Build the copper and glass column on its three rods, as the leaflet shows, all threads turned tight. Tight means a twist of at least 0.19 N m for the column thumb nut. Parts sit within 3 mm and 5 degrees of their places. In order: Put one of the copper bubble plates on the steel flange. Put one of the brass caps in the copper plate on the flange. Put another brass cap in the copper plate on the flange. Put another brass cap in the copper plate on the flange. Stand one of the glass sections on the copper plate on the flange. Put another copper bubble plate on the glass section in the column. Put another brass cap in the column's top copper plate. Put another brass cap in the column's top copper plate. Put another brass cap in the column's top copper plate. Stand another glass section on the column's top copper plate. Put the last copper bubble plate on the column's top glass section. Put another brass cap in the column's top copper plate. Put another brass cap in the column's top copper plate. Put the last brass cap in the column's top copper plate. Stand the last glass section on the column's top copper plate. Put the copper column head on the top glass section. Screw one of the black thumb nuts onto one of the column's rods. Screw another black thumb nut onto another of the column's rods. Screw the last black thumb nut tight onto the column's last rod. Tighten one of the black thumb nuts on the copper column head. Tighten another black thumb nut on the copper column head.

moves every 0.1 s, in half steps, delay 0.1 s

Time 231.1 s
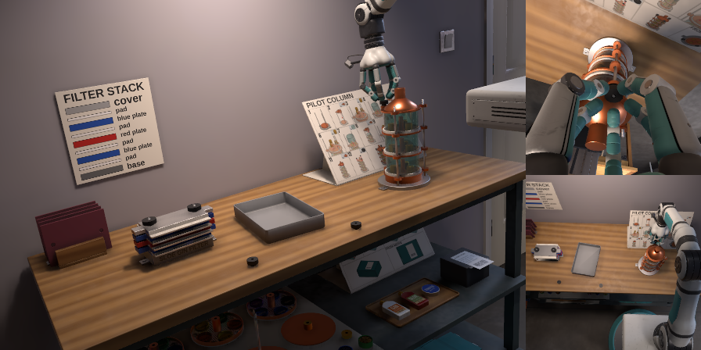C516 R584559641508599487599493507031t500477646i522493646m513519646r486520646l478493646e628449573

R503498499493394515500r499501500
R503498499493394515500t500499500l499500500
R504498498491394513500l499500500
R504498498491394513500
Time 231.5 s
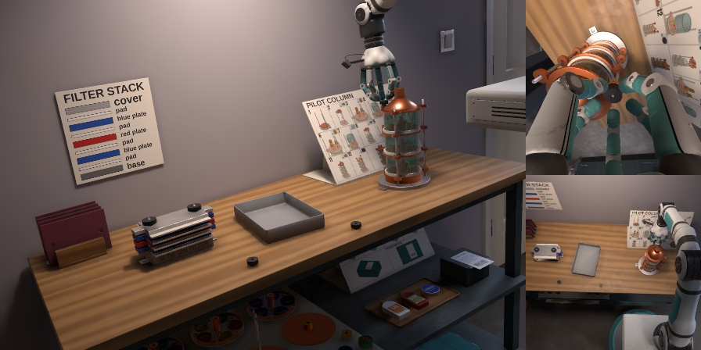C516 R584559641508599487565505576034t500475647i524492646m515521647r485521646l476492647e629449573

R503498499491394513500
R503498499491394513500
R503500499491394513500
R503498499491392513500
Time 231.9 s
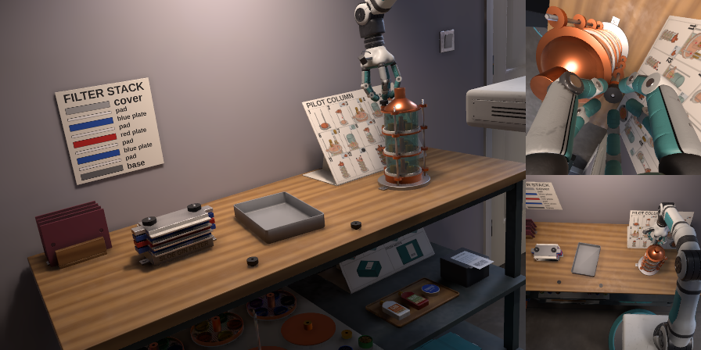C516 R585559641508599487491514599035t500475647i524492646m515521647r485521646l476492647e628449573

R503498499491392513500
R503498499491394513500
R503498499491394513500
R503498499490394515500
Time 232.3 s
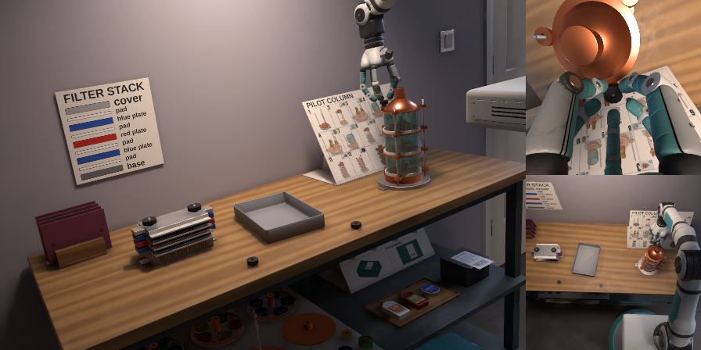C516 R585559641508599487422515561035t500475647i524492646m515521647r485521646l476492647e628449573

R503498499490394515500
R503498499493394515500
R503498499493394515500
R502498497491394513500
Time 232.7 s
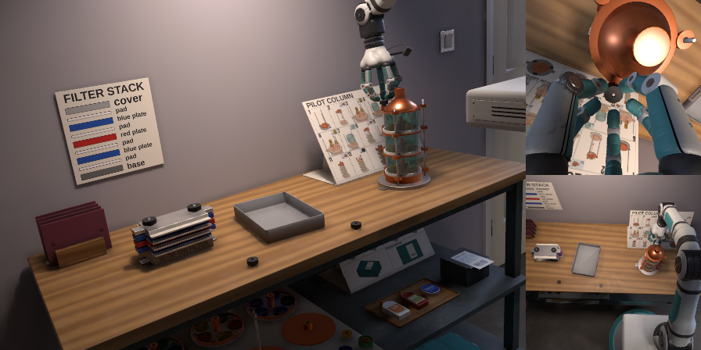C516 R584559641508599488401506487035t500475647i524492646m515521647r485521646l476492647e628449573

R504498498491394513500
R503498499493394515500
R503500499493394515500
R504504498491394513500
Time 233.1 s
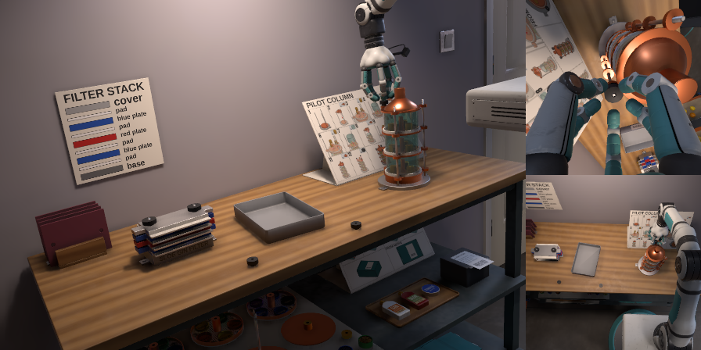C516 R584559641508599488440495420035t500475647i524492646m515521647r485521646l476492647e629449573

R504508498491394513500
R504514498491394513500
R505516496492400512500
R505510496496436509500
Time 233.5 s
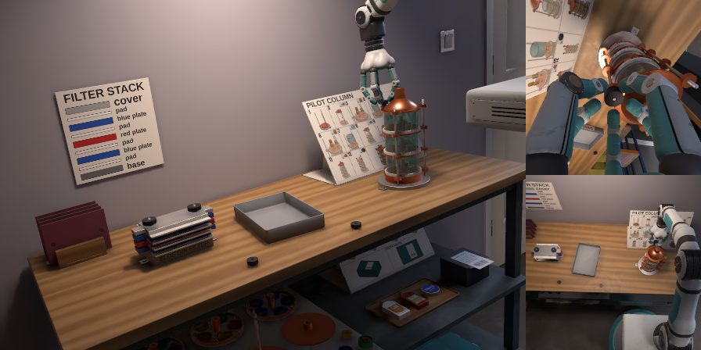C516 R585561640508599487514486402035t500475647i524492646m515521647r485521646l476492647e628449573

hold
R503498499
R503498499500500500500
hold
Rt500502500i499501500m499499500r500499500l502500500
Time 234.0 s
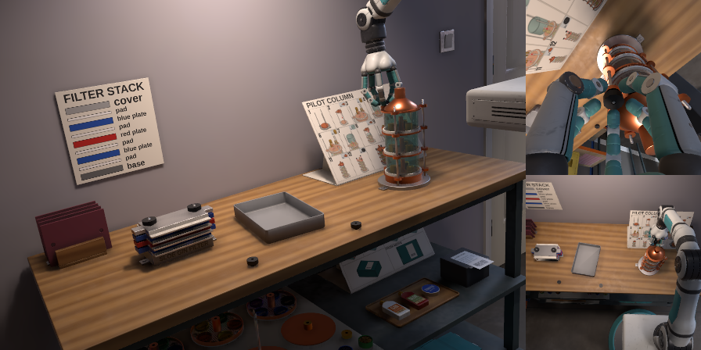C516 R585562640508599488533486407035t500475647i524492646m515521647r485521646l476492647e628450573

R503498499500502500500t500505500i496502500m497496500r502496500l505501500
Rt500505500
R503498499500504500500t500505500i496501500m497496500r503497500l505502500
R503498499501514498500t500501500i498500500m499498500l501501500
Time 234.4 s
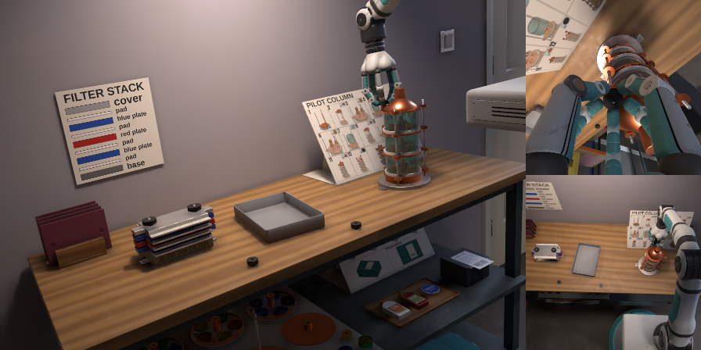C516 R585562640508599488532486406027t500479647i521493646m512518647r487518646l480493647e628450573

R503498499504548493500t500506497i492502496m495493496r505494496l508503496
R503498499507584490500t500512493i484505491m490486490r509487491l517505490
R501498498508600488500t500514492i482506489m487484488r511485489l520505488
R503496499509604487500t500514492i482506489m486484488r510485490
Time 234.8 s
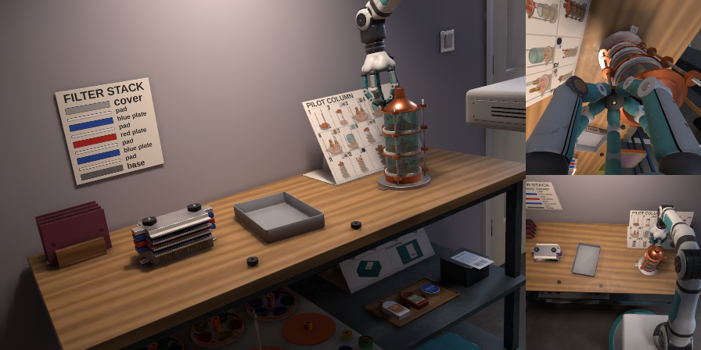C516 R585563640507599487489488401021t500482646i518494645m512515646r490515644l483494645e628450573

R503496499509604487500t500515492i480507488m485483487r510485490l519506488
R503496499509606487500t500515491i480507487m485483486
R503496499507606485500
R503496499507604485500m485483487
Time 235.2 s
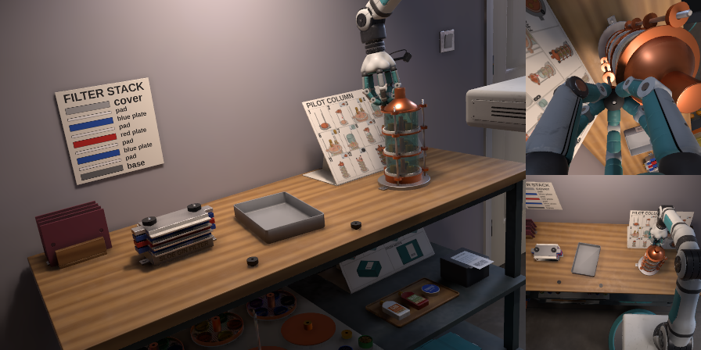C516 R585563640508599488422498438020t500482646i518494645m512515645r491514644l483494645e628450573

R503496499509604487500
R504496498509606487500m486484487r509487491
R504496498507606485500
R501496498507604485500
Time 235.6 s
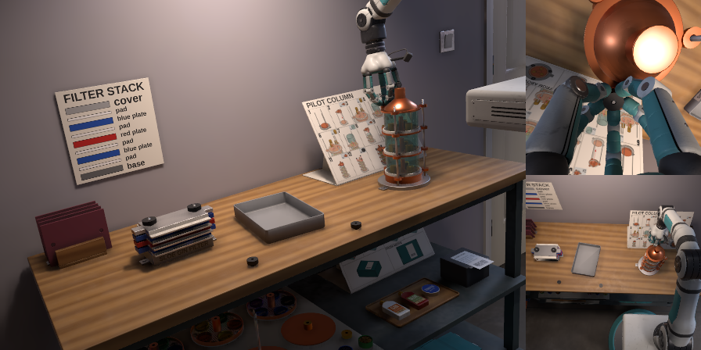C516 R585563640507599488401509511019t500481646i517493645m512514645r491514643l483494645e628450573

R502496497507604485500
R504496498507604485500t500517490i479508486m485486489r509487492l520507487
R504496498507606485500
R504496498507606485500l521508486
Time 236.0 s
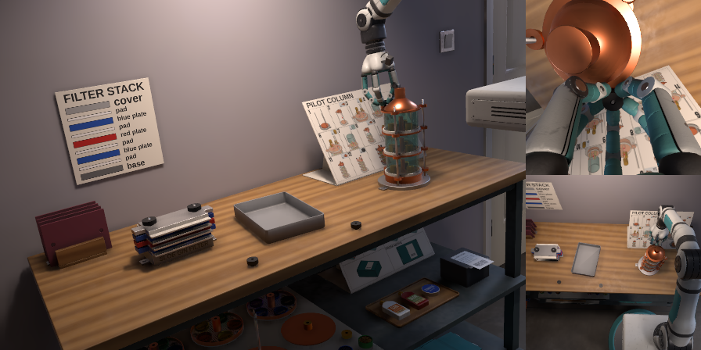C516 R585563640507599487438514577019t500481646i517494645m511513644r490513643l483493646e628450574

R504496498507604485500
R503496499507604485500i481506488m487486490r511488491
R503496499507606485500
R504496498507606485500i482505489m488487491
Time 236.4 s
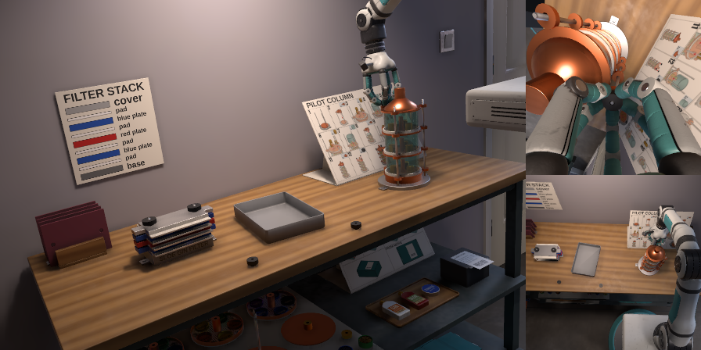C516 R585563640507599488512511599019t500482646i516495644m510514644r488513644l482493646e628450573

R502496497507604485500
R502496497506604487500
R504496498506606487500t500515491i483504490m489487491r513488491
R504496498507606485500
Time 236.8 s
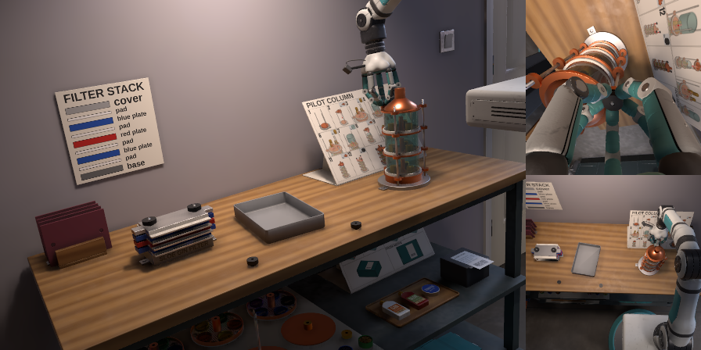C516 R585563640507599488579502562020t500482646i516495644m510515644r488514645l482493646e628450573

R504496498507604485500
R504496498506604487500i483502491r513487490
R504496498508606488500
R502498497507606485500
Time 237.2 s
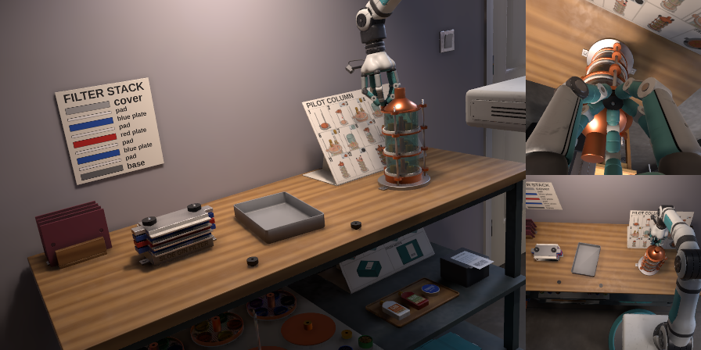C516 R585563640507599488599491489020t500483645i516495644m510515645r489515646l483494646e628450573

R502498497507604485500t500513492r512486489l520508486
R503498499504578491500
R504496498502536497500
Rm486485488r512484488
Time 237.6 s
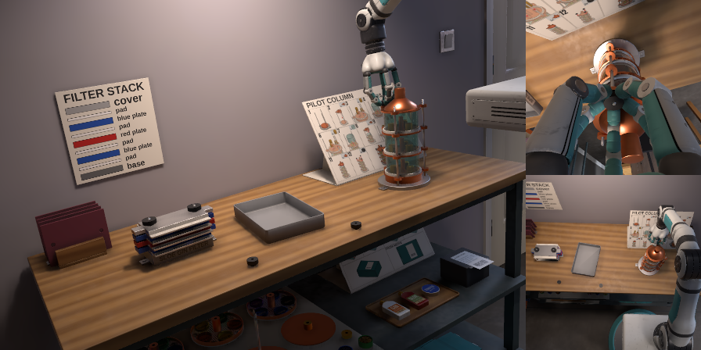C516 R585563640507599487572486432020t500483645i517495645m511515646r490516646l483494646e628450574

Rt500514492i481503489m485485488l521508486
R502496497498500499500i482503489m486485488
Rt500507497i491501496m493493495r506492495l510504494
R503494499t500499500i499500500m500499500r500500501l500500501
R503486499499492502500i501500500m500501500r500501500l499500500
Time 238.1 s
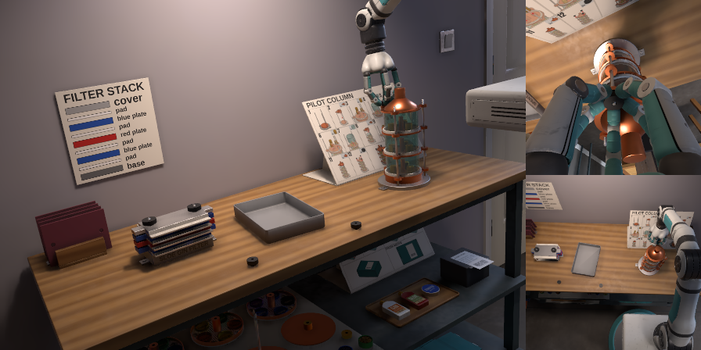C516 R585563640508599488570486430021t500483645i517495645m512515646r490516646l483494646e628450573

R502480501498480503500r500501499
R502478501496454507500t500500499i500500499m500501499r500501499l500500499
R502486501493422510500t500499500i501499500m501501500r499501500l499500500
R502494501491400511500t500495500i504498500m502503500r497503500l495499500
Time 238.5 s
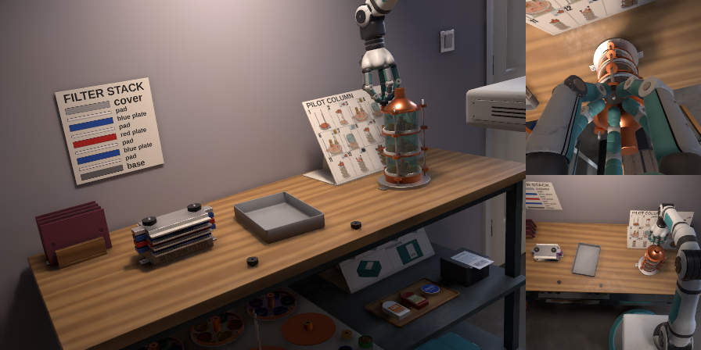C516 R585560641507599487582487444023t500482645i518495645m512516646r489517645l482494646e629449573

R503498499490394512500t500495501i504498501r497503500
R501498498490394515500t500496501i504499501m502503500r497503500l496499500
R503498499490396515500t500497501m501502501r498502501l498499501
R503498499490396515500
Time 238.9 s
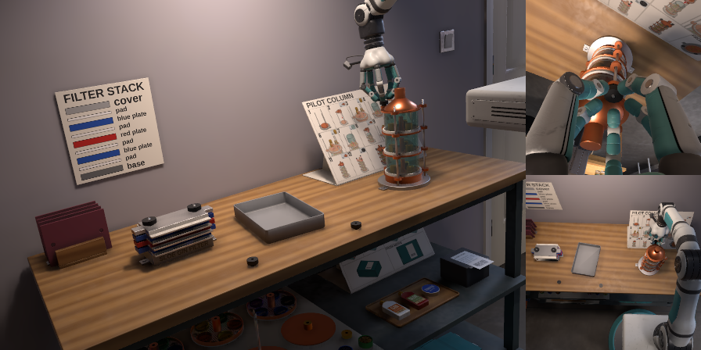C516 R584559641508599487598494517031t500477646i522493646m514519646r486520646l477493646e628449573

R503498499489394514500
R503498499489394514500
R503498499490394515500
R503498499490396515500
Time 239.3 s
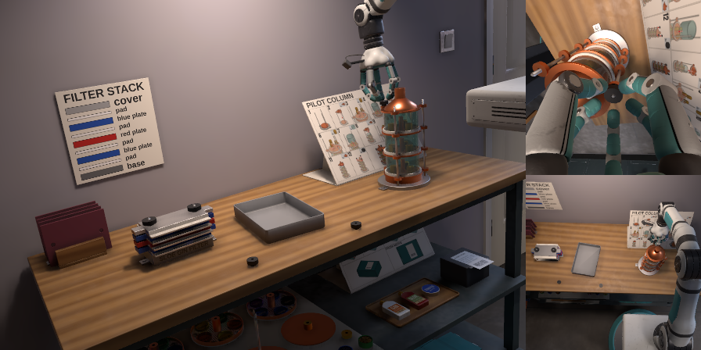C516 R584559641509599485558507581035t500475646i523493646m515520647r485521646l476492647e628450574

R503500499490396515500
R503506499490394515500
R504510498489394517500
R505514496489396517500
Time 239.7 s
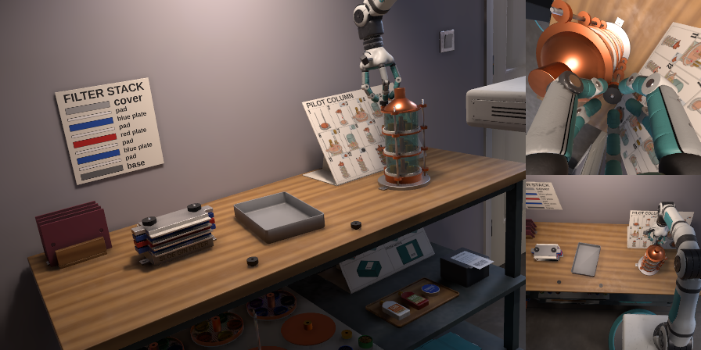C516 R584560641509598485483516597035t500475646i523493646m515520647r485521646l476492647e628450574

R505516496491408513500
R505510496496446507500
hold
R503498499t500499501
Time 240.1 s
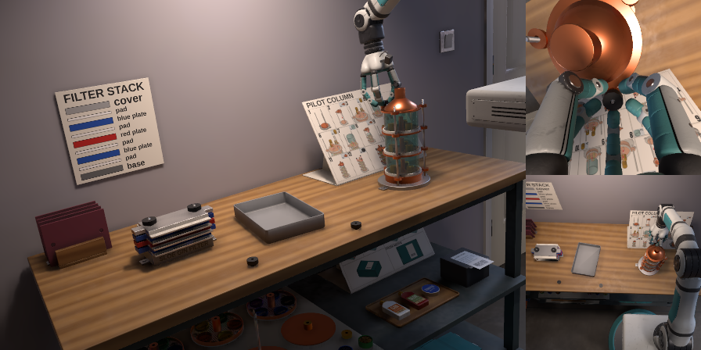C516 R585563640510598485428517568034t500476646i523493646m515520647r485521646l476492647e627451575

hold
Rt500501501i499500501m499498500r501498500l503501500
Rt500504501i497501501m497496500r502496500l505502500
R503498499502502501500t500504500i496501500m497496500r503496500l505502500
R503498499502504501500t500504500i495501500m497496500r503496500l504501500
